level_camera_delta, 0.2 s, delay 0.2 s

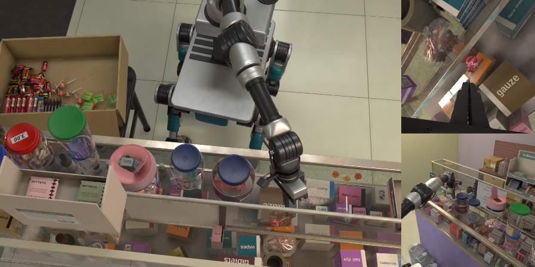R 227 1390 399, 14 91 -39, -41 41 82, 3. Camera 1411, -3 90 43, 100 3 0

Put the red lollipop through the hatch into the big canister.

R498487506500500500498
